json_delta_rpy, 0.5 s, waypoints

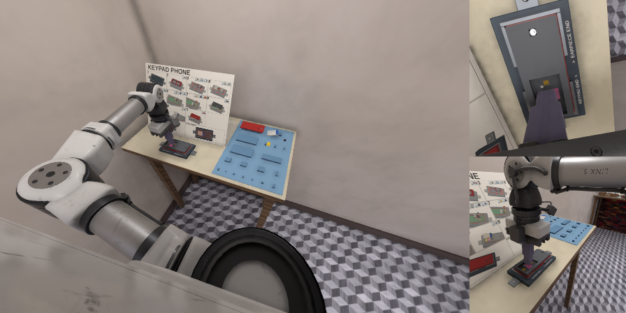R 652 428 40, 0 0 -100, -100 8 0, 0. Camera 244 21 530, 62 17 -77, 27 -96 0

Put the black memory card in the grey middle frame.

{"arm": {"position": {"x": 16.9, "y": -99.1, "z": 30.0}, "grip": 0.14}}
